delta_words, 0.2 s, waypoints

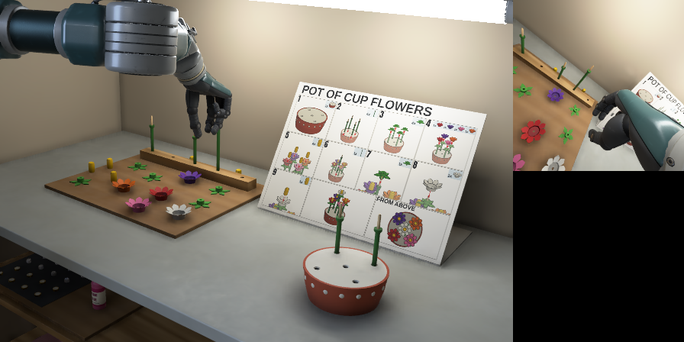R -98 362 1245, 1 100 -1, 59 0 81, 26, tips 15 27 124, 24 68 125, 6 67 125, -10 40 66, -22 39 59. Base. Camera 543, 1 34 94, 100 -3 0

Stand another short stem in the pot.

R left 19 down 2 away 52 ccw 3t500501500i500500500m500500500r500500499l500500500 B500500500
